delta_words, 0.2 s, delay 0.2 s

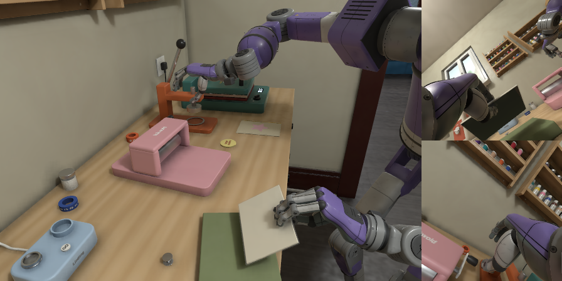R -94 297 892, -53 82 22, -76 -57 31, 49, tips 15 15 124, 21 79 126, 4 79 125, -12 80 122. L 122 390 427, -90 38 20, 37 93 -9, 0, tips 16 -40 122, 20 -54 125, 4 -53 124, -12 -51 121. Camera 1248, -2 47 88, 100 4 0

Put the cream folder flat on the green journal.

R right 0 close 1t500500500i500500500m500500500r500500500 L right 2 down 1 near 7 ccw 1t500487495i500514494m501503498r500503499
